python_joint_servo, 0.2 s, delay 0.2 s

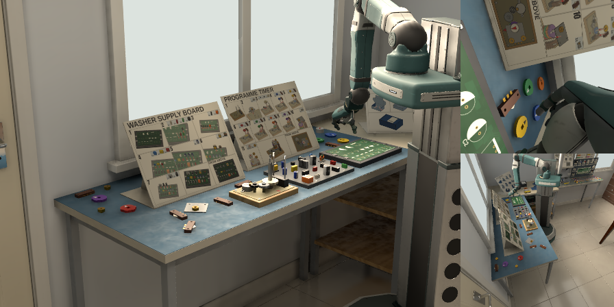R joints 92 69 112 -49 -49, 27 -519 864, -47 -33 -82, 58 -82 0, 42, tips 15 8 125, 15 85 125, 6 44 74. Torso joints 826. Base. Camera 1145 1979 1625, -23 -92 -31, -97 24 -1
arm.servo_j([1.604, 1.199, 1.947, -0.858, -0.856])
arm.gripper.move(0.042)
arm.move_thumb(0.015, 0.008, 0.125)
arm.move_index(0.015, 0.085, 0.125)
arm.move_middle(0.006, 0.044, 0.074)
torso.move(0.826)
base.move(0.000, 0.000, 0.000)

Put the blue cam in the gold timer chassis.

arm.servo_j([1.608, 1.245, 1.694, -0.651, -0.859])
arm.gripper.move(0.043)
arm.move_thumb(0.015, 0.006, 0.124)
arm.move_index(0.015, 0.087, 0.125)
